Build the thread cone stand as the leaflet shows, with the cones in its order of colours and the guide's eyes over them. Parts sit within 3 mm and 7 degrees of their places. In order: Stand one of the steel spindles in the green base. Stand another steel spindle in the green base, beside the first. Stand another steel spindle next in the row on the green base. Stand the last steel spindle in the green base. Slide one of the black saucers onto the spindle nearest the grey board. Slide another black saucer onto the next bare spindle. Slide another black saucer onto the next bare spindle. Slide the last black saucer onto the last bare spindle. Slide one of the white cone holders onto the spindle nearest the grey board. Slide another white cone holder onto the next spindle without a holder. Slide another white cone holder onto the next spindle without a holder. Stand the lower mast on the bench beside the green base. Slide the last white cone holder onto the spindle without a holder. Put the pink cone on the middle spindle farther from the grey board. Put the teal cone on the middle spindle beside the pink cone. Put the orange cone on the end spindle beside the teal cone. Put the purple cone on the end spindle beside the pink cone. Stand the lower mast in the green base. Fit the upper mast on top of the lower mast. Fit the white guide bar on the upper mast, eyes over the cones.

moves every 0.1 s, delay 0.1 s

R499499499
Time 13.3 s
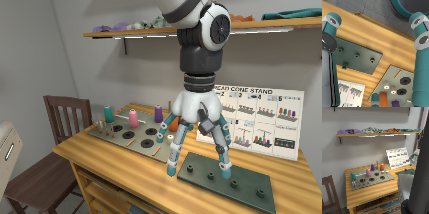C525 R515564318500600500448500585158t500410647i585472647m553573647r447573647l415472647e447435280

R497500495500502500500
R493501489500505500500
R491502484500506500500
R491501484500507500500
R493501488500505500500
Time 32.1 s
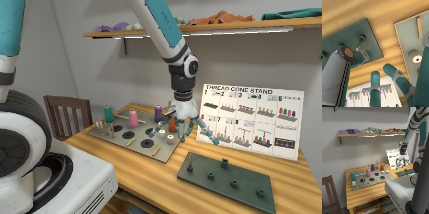C525 R515585360503600502524497597029t500478647i612464630m513518647r487519647l388464630e459450312

hold
hold
hold
R489500505500501500500
R477501512
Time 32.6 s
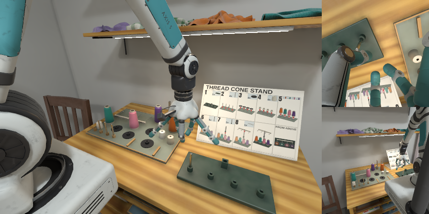C525 R515585360503600502524497597029t500478647i612464630m513518647r487519647l388464630e459450312

R466501519500502500500
R459501523
R455501525500502501500
R454501526500503501500
R454502526500503501500
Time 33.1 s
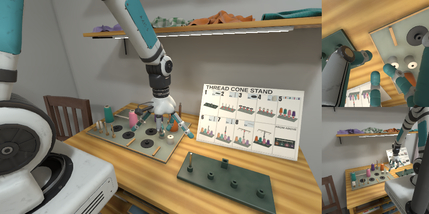C525 R494586372503600501528498596029t500478647i612464630m513518647r487519647l388464630e453449314

R454502525500503501500
R455502525501503501500
R455502525501503501500
R455502525500502502500
R455502526500502502500
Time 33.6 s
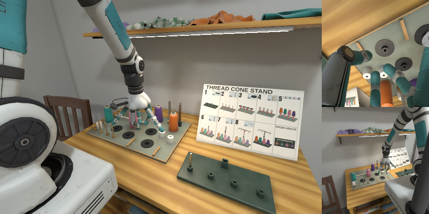C525 R470588386503600501533498594029t500478647i612464630m513518647r487519647l388464630e446450320

R455501526501503501500
R455501525501503501500
R455501525500502501500
R456502526500502502500
R456502526500503502500
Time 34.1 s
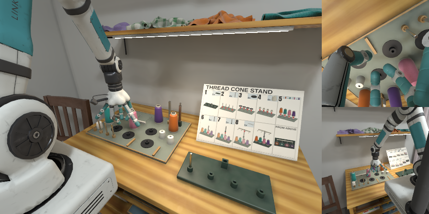C525 R445589400502600500537499593029t500478647i612464630m513518647r487519647l388464630e439453328

R455501526500503501500
R455501525501503501500
R455501525501502501500
R456501525500502501500
R458502524500503501500
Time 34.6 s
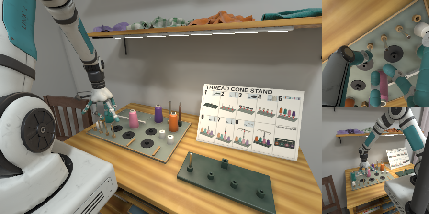C525 R420590415501600500542500591029t500478647i612464630m513518647r487519647l388464630e431458339

R464501520
R473500515501501501500
R486499507
R496499501
hold
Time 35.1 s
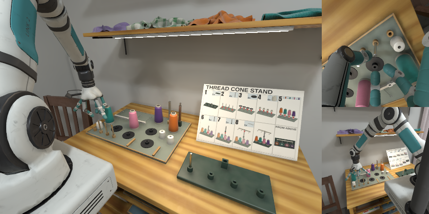C525 R406591423501600500545500589029t500478647i612464630m513518647r487519647l388464630e423464346

hold
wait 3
R501499498
hold
hold
hold
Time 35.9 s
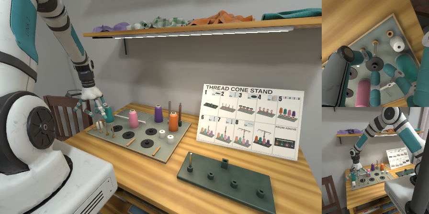C525 R406591423500600500545500589029t500478647i612464630m513518647r487519647l388464630e424464345

R501507499t500504500m498497500r502497500l499500499
R502516500t500505500m497496500r503496500
R502523500t500505500m497496500r503496500
R501524500t500505500m497495500r503496500
R501519499t500505500m497495500r503496500
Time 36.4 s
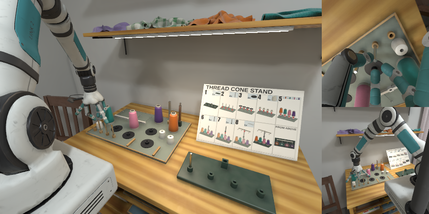C525 R406599423500600500545500589020t500483647i612464630m511515647r489515647l389464631e423467349

R500512499t500505500m496495500r503495500
R500506498t500505500m496495500r503495500
Rt500505500m496495500r504495500
Rt500505499m496494500r504495499
Rt500501499m495494501r502498499
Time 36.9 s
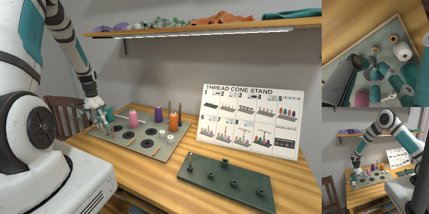C525 R406604423500600500545500589006t500490647i612464630m506508648r493509648l390464631e422470352

Rt500504497m497496496r503496497l499499498
Rt500508495i497501503m495494493r504494495l501500501
Rt500508496i493502506m497496494r504495497l505501504
Ri492502506r503496497l505502504
R501497499i493502505l506502504
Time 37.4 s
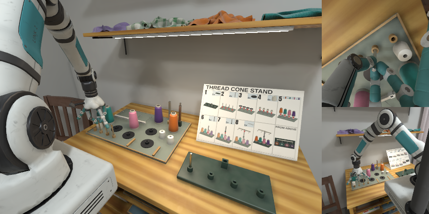C525 R406604423500600500545500589003t500490647i608465634m505507647r494509647l393465635e422470352

R501491499i494502505r503494497l506502504
R500484499t500506497i494502504l506502504
R500476499i494502504l506502504
R503471498r503494496l507502504
R518470498t500506496i496502503
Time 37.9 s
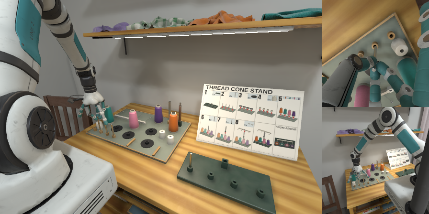C525 R406596424500600500545500589004t500490647i598468641m505507647r493509647l402468641e423467349

R534475497i496502502l504502502
R547485494l504501502
R552494489501500500500
R552498482i497501501
R549499475
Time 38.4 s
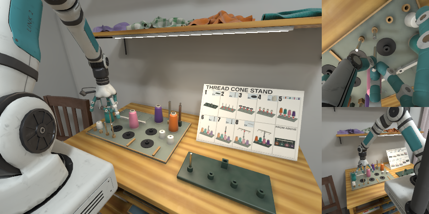C525 R428588421500600501545499589003t500490646i593470643m505507647r493508647l409470644e432460342

R548500471500500499500t500507496i497501501r503494496l501501500
R547500469
R546500469t500506497m497497498r502494497
R546500469t500507496m497496497r503494496
R547501470t500508496i500500501m496495497r504493496l500500501
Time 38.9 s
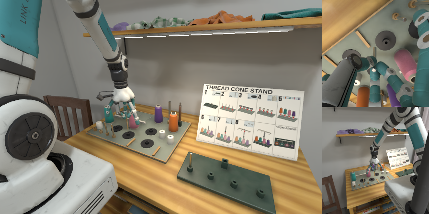C525 R453588405500600501545499589004t500490646i590471644m505507647r493508647l410471644e441455333

R547501470t500509495m496495496l501500501
R546501470i499500501r504492496
R546501469
R546501468
R546501469
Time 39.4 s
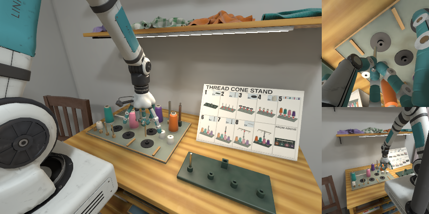C525 R478589390500600501545499589003t500491646i590471645m505507646r493508647l411471645e450452325

R546501468499501499500
R546501468
R545501468
R545502468
R545502468
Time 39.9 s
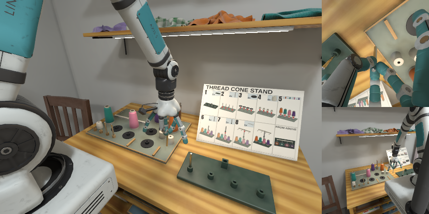C525 R503591373500600501545499589003t500491646i589471645m505507646r493508647l411471645e458452320

R545502467
R543502465
R542503464
R541504463
R538504463
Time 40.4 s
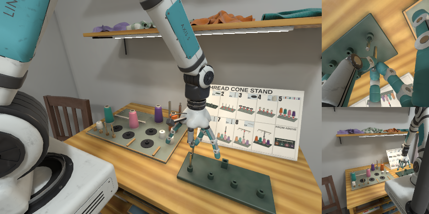C525 R526592355500600501545499589003t500491646i589471645m505507646r493508647l411471645e468454315

R532503468499500500500t499509495m497496497r505491494
R523503475
R512502486t499507496m498497498r504492495
Rt499506497m499498499r503494496
Ri501500499l499500500
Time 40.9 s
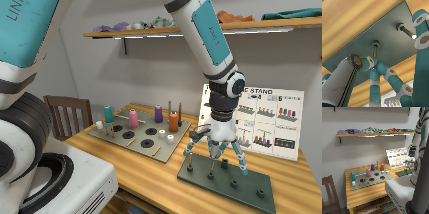C525 R539594342500600500545500589003t500491646i589471645m505507646r493508647l411471645e477457311

hold
Rt499507496r504493496l499500499
hold
hold
R499499500t499507496i499500501m498497498l501500500
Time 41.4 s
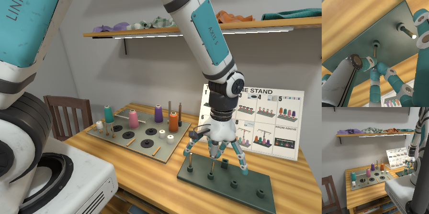C525 R539594343500600500545500589004t500491646i590471644m506507647r493509647l410471645e477457312

Rt499507496r504492495
Rt499507496
R499499499t499507496
hold
R498500499500500499500
R497502500500500497500t499508496m497497498
R496504500500500496500t499508496
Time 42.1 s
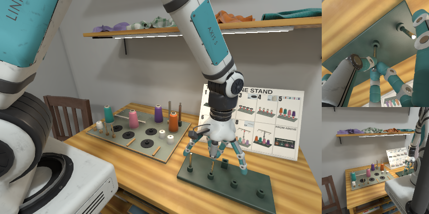C525 R539594343500600500545500589003t500491646i589471645m505507647r493509647l411471645e476457312

R497505500t499508495m497496498
R499505500500500499500t499508495r505491495
R500505499t499508495m497496497
R500505499t499508495
R499504499t499508495r505491494
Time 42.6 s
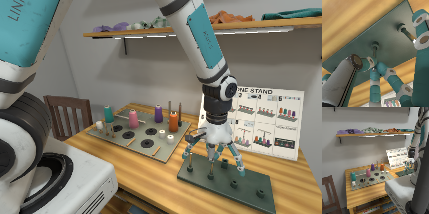C525 R538597343504600500545498589003t500491646i589471645m505507647r493509647l411471645e477457312

R499504499t499508495
R499505499
R500505499
R500505500
R499503499
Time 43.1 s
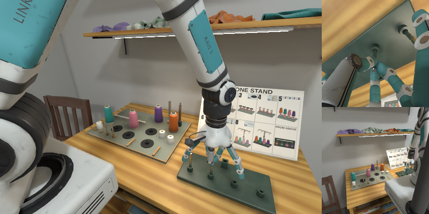C525 R538600343504600500545498589003t500491646i589471645m505507646r493508647l411471645e478459313

R499501499
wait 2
Rt499508496m498497499
Rt500504498m499499499r502496498
R500500499t500500499m500500499r499500500
Rt500499500m500501500
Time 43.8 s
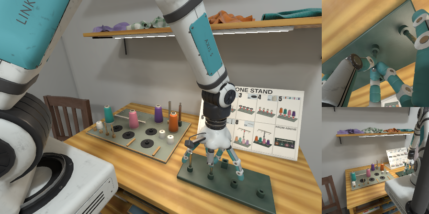C525 R538601343504600500545498589004t500490646i589471645m505507647r493508647l411471645e479459314

R499499499m500501500r500501500
R499498500t500499500m501501500r500501500
R499496500t500498500i502499499m501502500r499501500l498499499
R500492499t500495500i504499498m504505500r497504499l496499498
R500488499t500492500i513496492m505508500r496506499l488496494
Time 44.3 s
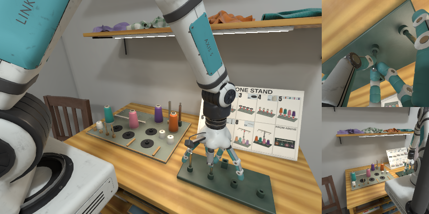C525 R538601343504600500545498589008t500488646i590471645m506509647r492510647l411471645e479459314

R499481499t500491500i513496492m506508500r495507500l487496492
R497475501i514495490r497505500l485495490
R486473508i511496492l489496491
R472477516i509497493m501502500l492497494
R461486523r500501500l495498496
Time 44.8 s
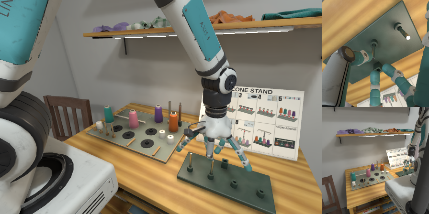C525 R536591344504600500545498589027t500478646i607465634m513517646r487517646l393465634e471454311

R456495527i502499498l497499497
R455499528500500501500i501500499
R455500527l499500499
R454500527i501500499
R454500527i502499498
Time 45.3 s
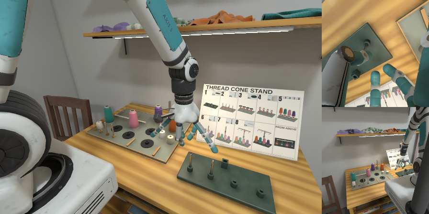C525 R513587358504600499545499589029t500478646i611464631m513518646r487518646l388463629e459450312

R455501528
R455502528501500502500
R455501528i501500499
R455501527
R455501527
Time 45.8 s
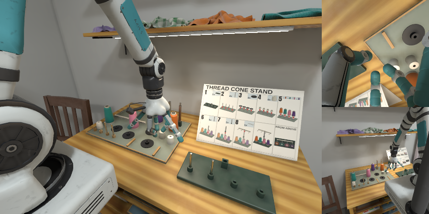C525 R488588374503600499546499589029t500478646i613463629m513518646r487518646l387463629e451449316

R455502528
R455502528500500502500i502499498
R455502528
R455501528
R455501527
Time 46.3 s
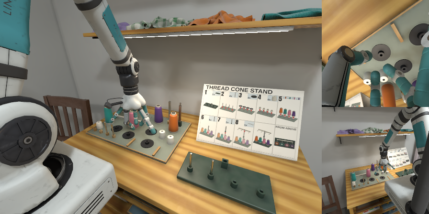C525 R464589389503600499546500589029t500478646i612463630m513518646r487518646l387463629e444451323

R456501527
R456501527501500502500
R456501528
R455501528
R455502527
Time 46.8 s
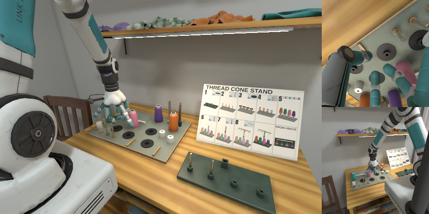C525 R439590404501600499546500589029t500478646i613463629m513518646r487518646l387463629e437455333

R457501526
R464500522
R473500516
R486500508
R496499501501500501500
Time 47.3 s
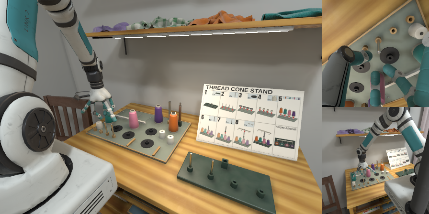C525 R418591417501600499546500589029t500478646i613463629m513518646r487518646l387463629e429461342

hold
hold
hold
hold
R501499499
R502499499
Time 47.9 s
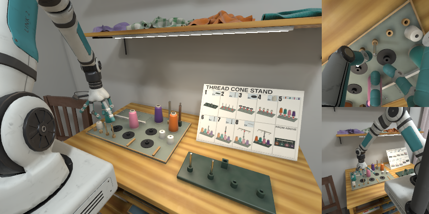C525 R417591418500600500546500589029t500478646i613463629m513518646r487518646l387463629e428461342

hold
R501499498
hold
hold
R500507499t500503500m498498500r502497500
R500516499t500505500m498496500r503496500
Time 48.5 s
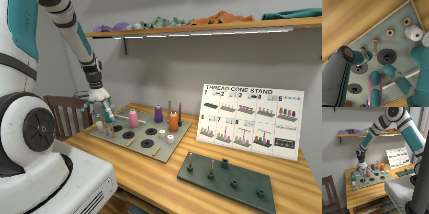C525 R418592418500600500546500589028t500478646i613463629m513518646r487518646l387463629e428461342

R500523499m498496500
R500523499t500505500m497496500r503496500
R500519499t500505500m497496500r503496500
R500512498t500505500m497496500r503496500
R501506498t500505500m497496500r503496500
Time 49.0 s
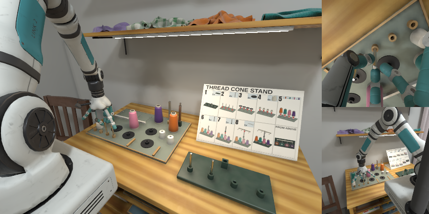C525 R417603418500600500546500589014t500486647i613463629m509513647r491512647l387463629e427465348

Rt500505500m497496500r503496500
Rt500505500m497496500r503495500
Rt500505500m496495500r504495500
Rt500502499m499498499r502498499
R500499499t500505496i499501501m497496497r503496496l502501502
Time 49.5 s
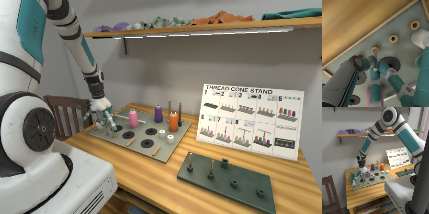C525 R417604418500600500546500589005t500491648i613463629m507509648r493509649l387463629e427466349

Rt500509494i496502504m495494495r505493494l506502505
Rt500510494i493503506m495494495r506492494l506502505
R500498499t500506496i492502507m496496496r504495496l506502505
R500492499l506502505
R500484499i494502505l506502505
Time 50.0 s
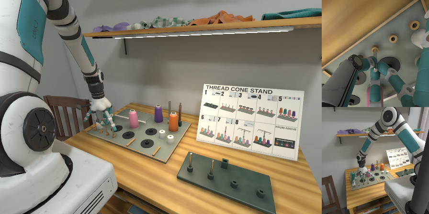C525 R417604418500600500546500589004t500491646i605466636m506508647r494508647l394466635e427466349

R501475498t500506497l506502504
R502470496m497496498l506502504
R510470485i499500500l506502504
R519475472l507502504
R529485463499500501500i499500500m496496497l505502503
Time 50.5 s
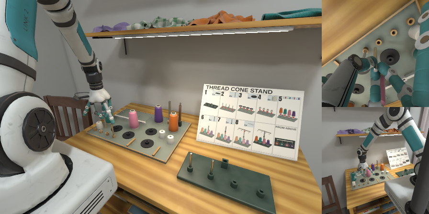C525 R420590414500600500546499589004t500491646i600468640m507508647r494509647l403468641e429460341

R534494461i496501502
R539499463i494502503l503501501
R542500466t500507496i494502504r504494496
R544500468t500506497i494502503r504494497l502501501
R545499470t500507496r504494496l501500501
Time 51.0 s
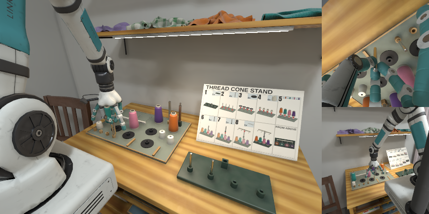C525 R440588395499600500546501589004t500491646i594469643m506508647r494509647l409471644e437452326

R545499470t500508495m495495496r505493495l501500501
R545500470t500509495i498501501m495494496r505492495
R545501470
R546501470
R546501470
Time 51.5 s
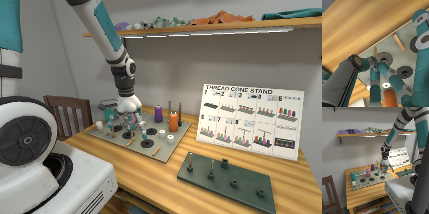C525 R464589379499600500545501589004t500491646i589471645m506508647r493508647l410471645e443449317

R546501470
R546501470
R546501471
R546501471
R546501471
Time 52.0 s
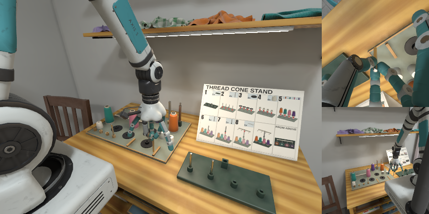C525 R488590364499600500546501589004t500491646i589471645m506508647r493508647l410471645e450448312

R546501471
R546501471
R546501471
R547501471
R548501473
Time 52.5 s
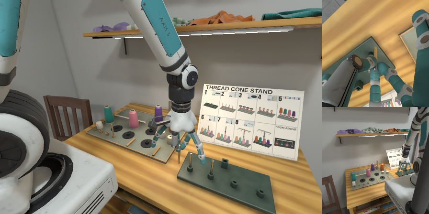C525 R513590348499600500546501589004t500491646i589471645m506508647r493508647l410471645e459450310

R549502475
R550503478
R551504481
R551505485500500499500
R550505489
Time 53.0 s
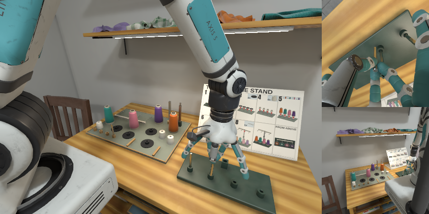C525 R539592337499600500545501589004t500491646i589471645m506508647r493508647l410471645e474455309

R542504492
R532503495500500498500
R517501497t500507496m495495496r505494495
R504500499500500499500t500506497m496496497r505495496
Ri501500499
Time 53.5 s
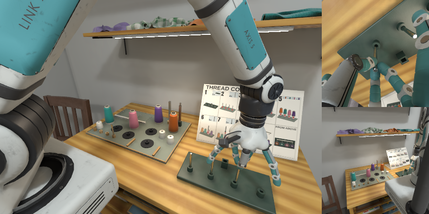C525 R557595334500600500545500589004t500491646i589471645m506508647r494509647l410471645e486462309

Rr504494497l500500499
Ri501499499
hold
R499498500
R498498500
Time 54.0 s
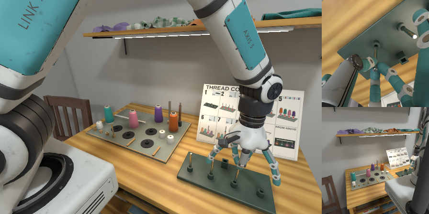C525 R557595334500600500545500589004t500491647i590471644m506508647r493509647l410471644e486462309

hold
hold
hold
R498500500
R497503500500500498500
R497504499500500497500
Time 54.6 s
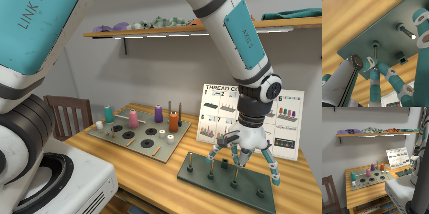C525 R556595334501600500545500589004t500491647i590470644m506508647r493509647l410471644e486462309

R498504499
R499505499
R500506499
R500505499
R499504499
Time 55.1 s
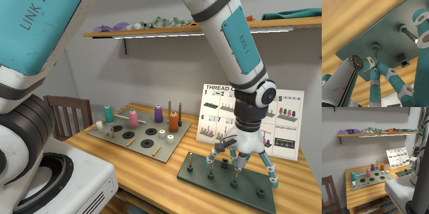C525 R556598334503600500545499589004t500491647i590470644m506508647r493509647l410471644e486463310

R499505500
R499505500
R499505499
R499504499
R499502499
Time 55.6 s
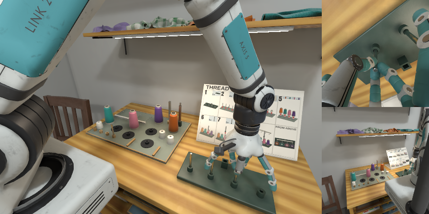C525 R556601334503600500545499589004t500491647i590470644m506508647r493508647l410471644e488464310

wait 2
R499500499t500504498m498498499r503497498
Rt500501500m500499500r500499500
Rt500499500m500501500r500501500
R499499500m500501500r499501500
R499498500t500499499m500501499
R500496500t500499500m501501500r499501500
